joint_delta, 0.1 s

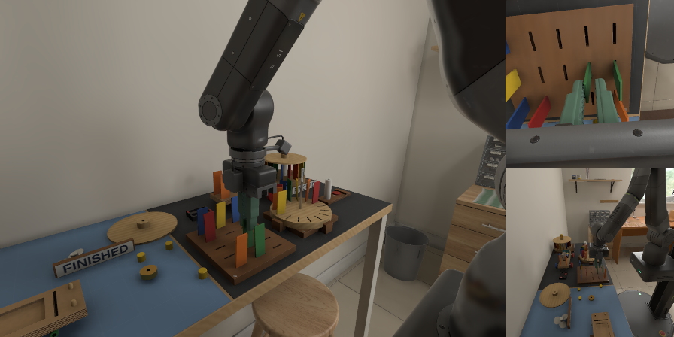R joints -18 37 106 0 37 107, 457 58 873, 0 0 -100, -100 -1 0, 12. Torso joints 458. Base. Camera 93 339 1117, 75 -60 -28, -63 -78 0

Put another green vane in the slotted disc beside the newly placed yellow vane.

R500500500500500500490 B500500500
